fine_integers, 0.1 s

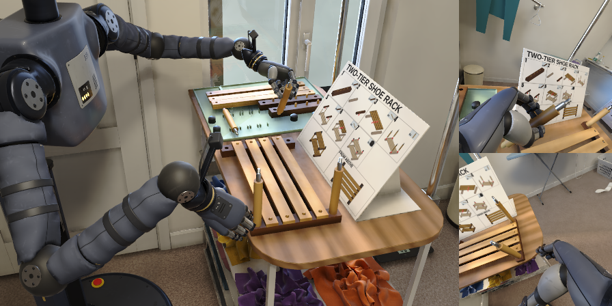R 481 -202 164, -19 73 -65, 89 -15 -43, 96, tips 15 -12 123, 21 106 124, 4 106 125, -13 107 122, -28 104 102. L 600 338 178, 25 -81 -52, -95 -30 1, 16, tips 15 -29 124, 24 -61 125, 7 -60 126, -10 -43 56, -22 -42 51. Base. Camera 587 -968 806, -10 83 -55, 99 12 -1
48097,-20244,16402,-18918,-13241,-3665,9600,1496,-1207,12305,2110,10566,12424,396,10633,12532,-1253,10669,12162,-2814,10436,10222,60024,33840,17778,18784,-13712,10366,1644,1504,-2893,12423,2398,-6050,12514,708,-6024,12560,-1028,-4269,5609,-2185,-4174,5124,0,0,0

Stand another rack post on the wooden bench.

48102,-20245,16402,-18917,-13241,-3665,9600,1492,-1200,12307,2112,10562,12425,393,10631,12533,-1256,10666,12164,-2816,10434,10224,60702,33386,17406,17387,-12869,11653,158,1702,-4870,11748,2263,-5247,12271,599,-4870,12059,-1061,-4242,5562,-2115,-4084,5202,-27,3,1
